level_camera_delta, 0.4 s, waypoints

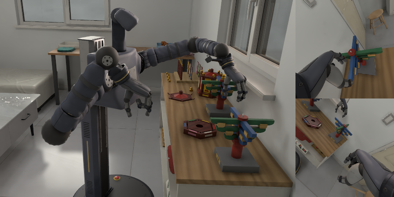R -20 362 827, 0 100 -1, 98 0 21, 29, tips 15 16 125, 15 77 126, 7 43 74, -10 40 66, -22 39 59. L 406 402 1140, 4 100 -1, -54 3 84, 62, tips 15 -8 124, 23 -85 126, 6 -85 125, -10 -40 66, -22 -39 60. Base. Camera 694, 1 35 94, 100 -3 0

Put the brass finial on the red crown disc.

R500500499t500500500m500500500r500500500l500500499 L472504623500477501491t500496499i501502500m500502500r500499500l501500500 B500500500
